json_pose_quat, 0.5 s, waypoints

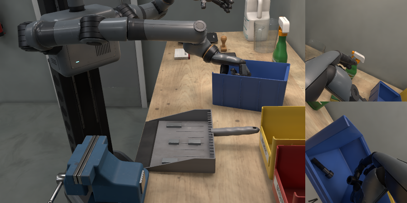R 685 260 67, 50 -11 -86, 68 66 30, 0, tips 17 34 107, 25 54 109, 6 45 63, -13 42 57. L 434 420 286, 82 -32 -47, -33 -94 5, 96, tips 17 13 122, 29 -106 123, 6 -107 125, -18 -107 121. Camera 1265 -525 541, -72 51 -48, 61 79 -8
{"right": {"position": [0.685, 0.260, 0.067], "rotation": [0.258, 0.407, 0.875, 0.054], "gripper": 0.000, "thumb": [0.017, 0.034, 0.107], "index": [0.025, 0.054, 0.109], "middle": [0.006, 0.045, 0.063], "ring": [-0.013, 0.042, 0.057]}, "left": {"position": [0.434, 0.420, 0.286], "rotation": [0.109, 0.847, -0.130, 0.503], "gripper": 0.096, "thumb": [0.017, 0.013, 0.122], "index": [0.029, -0.106, 0.123], "middle": [0.006, -0.107, 0.125], "ring": [-0.018, -0.107, 0.121]}}

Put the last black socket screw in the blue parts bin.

{"right": {"position": [0.685, 0.261, 0.020], "rotation": [0.260, 0.406, 0.874, 0.055], "thumb": [0.019, 0.039, 0.106], "index": [0.025, 0.050, 0.107], "ring": [-0.013, 0.043, 0.056]}, "left": {"rotation": [0.109, 0.847, -0.130, 0.504]}}
